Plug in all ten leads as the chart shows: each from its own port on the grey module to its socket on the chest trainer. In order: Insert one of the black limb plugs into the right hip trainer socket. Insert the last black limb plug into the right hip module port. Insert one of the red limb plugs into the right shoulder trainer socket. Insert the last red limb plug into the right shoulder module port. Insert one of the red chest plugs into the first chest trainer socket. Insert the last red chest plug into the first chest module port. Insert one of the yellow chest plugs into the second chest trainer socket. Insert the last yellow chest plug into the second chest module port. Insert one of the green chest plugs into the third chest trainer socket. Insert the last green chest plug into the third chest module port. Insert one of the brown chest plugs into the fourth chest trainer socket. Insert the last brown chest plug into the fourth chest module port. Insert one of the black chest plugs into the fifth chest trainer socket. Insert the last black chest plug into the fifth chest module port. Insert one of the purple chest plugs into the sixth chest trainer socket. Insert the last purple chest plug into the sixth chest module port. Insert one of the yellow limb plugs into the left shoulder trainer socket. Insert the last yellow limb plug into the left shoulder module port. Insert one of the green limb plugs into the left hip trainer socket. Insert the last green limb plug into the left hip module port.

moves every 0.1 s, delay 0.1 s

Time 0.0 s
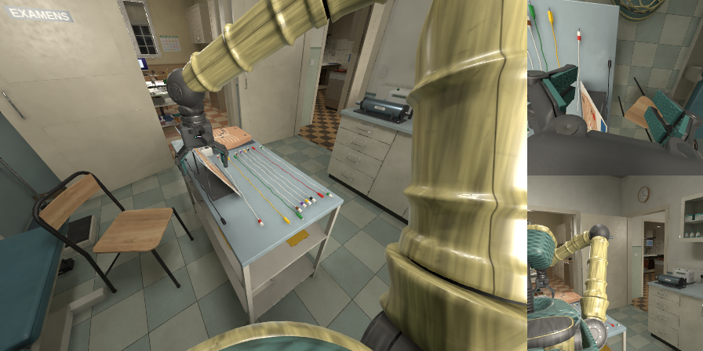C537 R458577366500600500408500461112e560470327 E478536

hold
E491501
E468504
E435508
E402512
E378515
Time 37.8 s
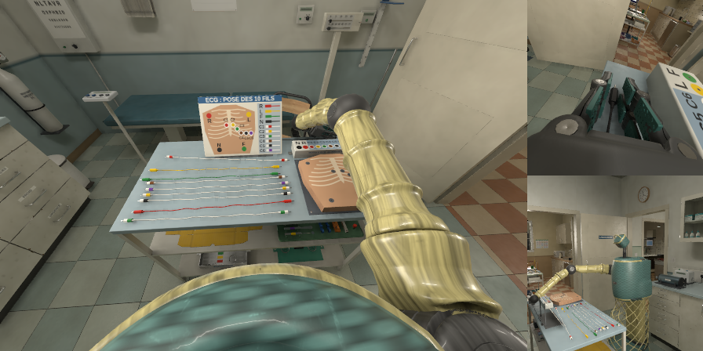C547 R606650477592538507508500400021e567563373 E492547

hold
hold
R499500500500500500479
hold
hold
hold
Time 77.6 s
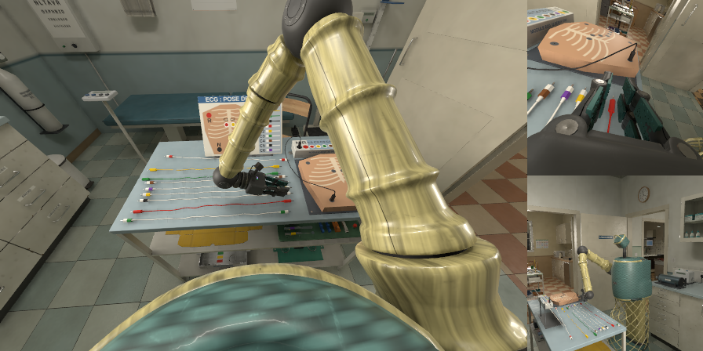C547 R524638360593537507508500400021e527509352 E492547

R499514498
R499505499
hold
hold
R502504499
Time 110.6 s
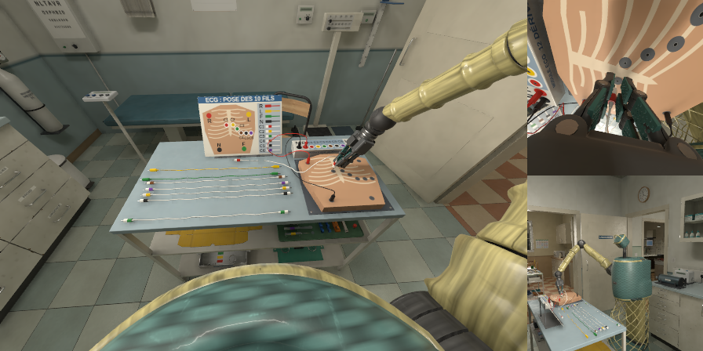C547 R592634398462592499507501400014e626492320 E492547

R501507497
R500506499
R499506499
R499505499
R499504500
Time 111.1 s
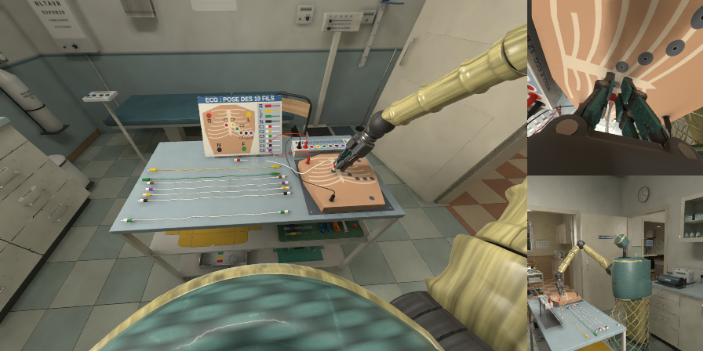C547 R592637397462592498507501400014e627493321 E492547

hold
hold
hold
R500503499
R500505499
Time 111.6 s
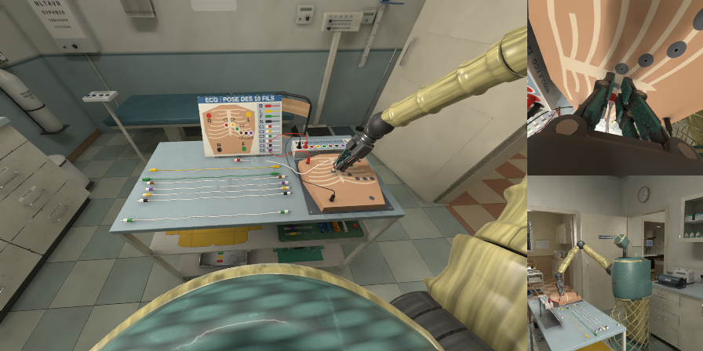C547 R592638397462592499507501400014e627494321 E492547

R500507499
R500509499
R500510499
R500510499
R500508499
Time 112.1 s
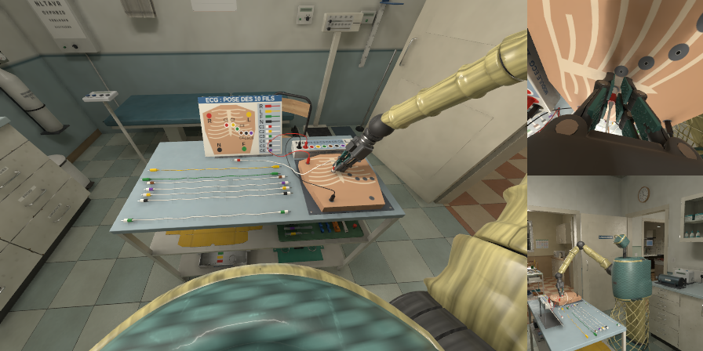C547 R593640397461592499507502400014e629496322 E492547

R500508499500500500500
R500505499
R500502499500500498500
R500500499
R499498500
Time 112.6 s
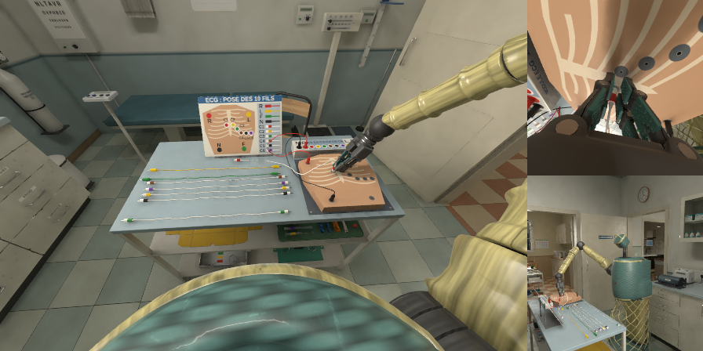C547 R592640397460592499507502400014e630496321 E492547

R500498500500500498500
hold
R500498499500500500500
hold
R500499500500500500500
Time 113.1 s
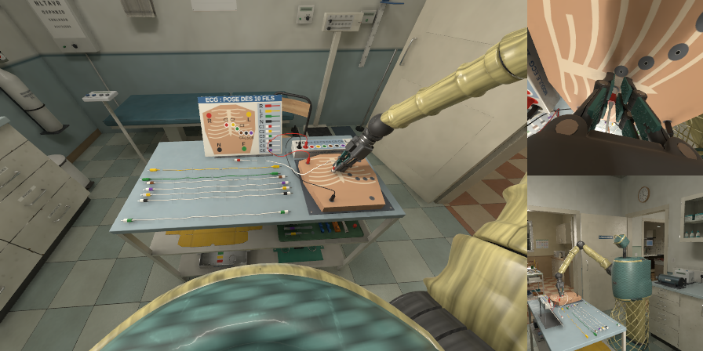C547 R593640397462593499507502400014e628495321 E492547

hold
hold
hold
hold
hold
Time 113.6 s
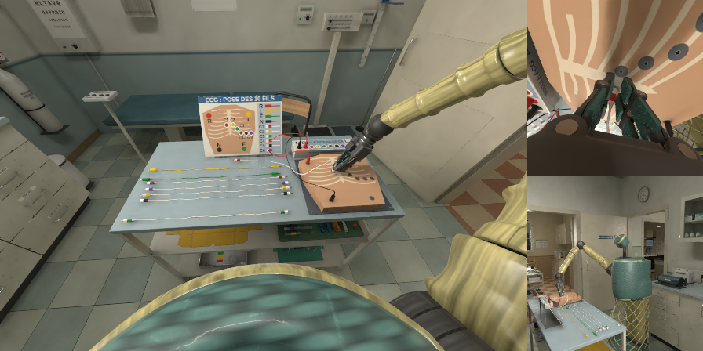C547 R592640397462592499507502400014e628495322 E492547

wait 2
R500499500500500500510
R500499500500500500507
hold
R499500499
hold
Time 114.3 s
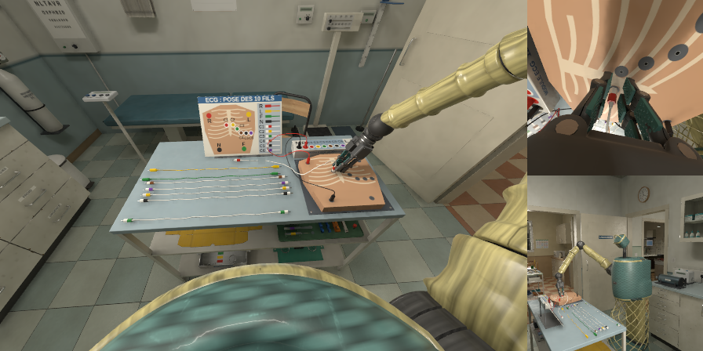C547 R593639397462592499507502400021e628495321 E492547

R501494500
R503483500
R505469499
R507457499500500498500
R505448501500503495500
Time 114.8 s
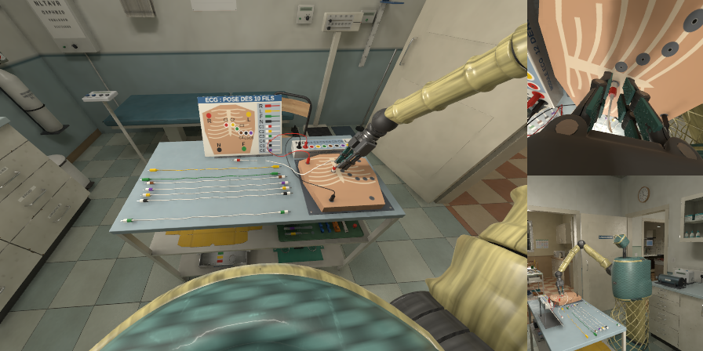C547 R593635397462592499507502400021e628491317 E492547

R498442503499508490500e454454480
R485447504498515486500e435452486
R470459506498522483500e428459493
R463474507497527483500e427471501
R463486507495529485500e431482509
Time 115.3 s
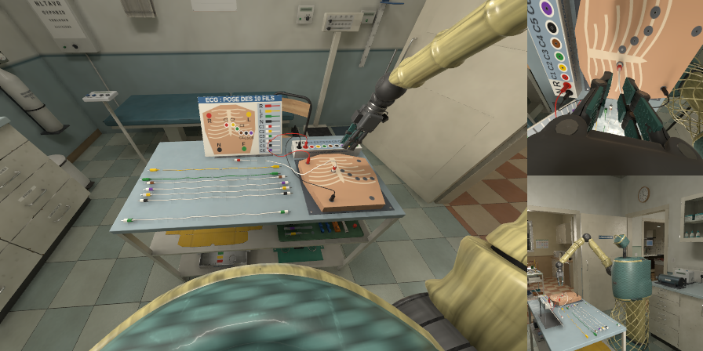C547 R590606399481598504485501401021e603469308 E492547

R465494507494529487500e438492514
R465496507493529488500e435498518
R464497507492529488500e427505521
R463498508490529489500e426512523
R464499509489530491500e433518524
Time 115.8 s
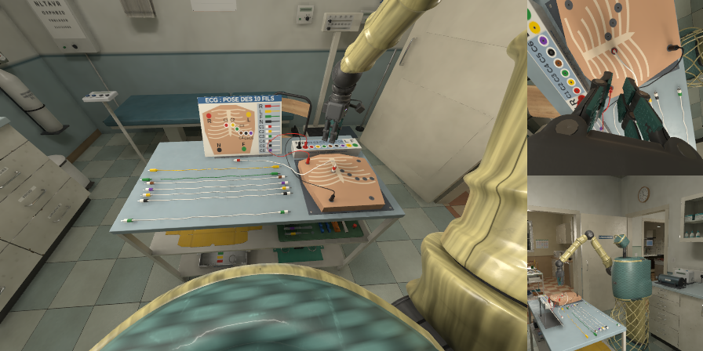C547 R572601402505600497439501420021e565465315 E492547

R466499509489530492500
R468500509488529494500
R467500510487529495500
R468501511486529496500
R469502511486529498500
